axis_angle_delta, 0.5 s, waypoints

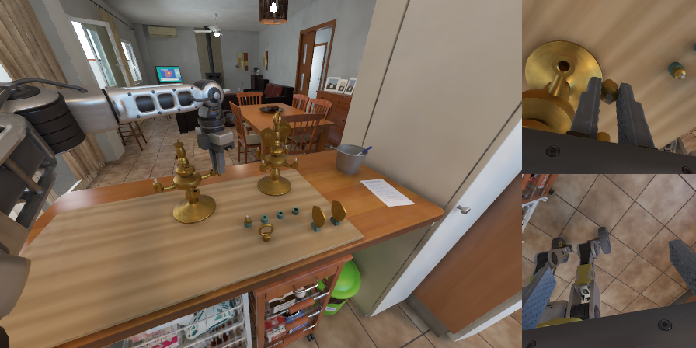R 340 -300 217, 0 0 -100, 0 -100 0, 110. L 515 316 166, 0 0 -100, -34 -94 0, 16. Base. Head 20 31. Camera 124 32 428, 80 30 -52, 35 -94 0

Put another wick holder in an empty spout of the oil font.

right position: -0.1 -0.1 0.0
left position: 0.2 2.6 1.4; rotation: -0.26 -0.92 0.29 0.7; gripper: 0.0
base: 0.0 0.0 0.0
head: -0.5 0.0
